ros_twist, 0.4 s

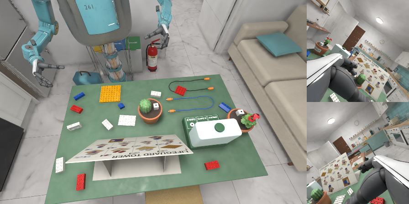R 374 -315 211, 55 81 -23, 83 -55 3, 96, tips 15 -12 123, 21 106 124, 4 106 125. L 408 211 282, 34 -93 -17, -94 -34 -3, 93, tips 15 12 123, 19 -106 124, 4 -86 123. Base. Camera 1017 -58 756, -47 22 -85, 40 92 1

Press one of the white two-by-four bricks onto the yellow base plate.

right_twist: {linear: {x: 0.000, y: 0.000, z: 0.000}, angular: {x: 0.00, y: 0.00, z: 0.00}}
right_gripper: {position: 0.096}
right_thumb: {thumb_x: 0.000, thumb_y: 0.000, thumb_z: 0.000}
right_index: {index_x: 0.000, index_y: 0.000, index_z: 0.000}
right_middle: {middle_x: 0.000, middle_y: 0.000, middle_z: 0.000}
left_twist: {linear: {x: 0.000, y: 0.000, z: 0.000}, angular: {x: 0.00, y: 0.00, z: 0.00}}
left_gripper: {position: 0.072}
left_thumb: {thumb_x: 0.000, thumb_y: 0.000, thumb_z: 0.000}
left_index: {index_x: -0.004, index_y: 0.000, index_z: 0.000}
left_middle: {middle_x: 0.003, middle_y: 0.043, middle_z: -0.077}
cmd_vel: {linear: {x: 0.000, y: 0.000}, angular: {z: 0.000}}
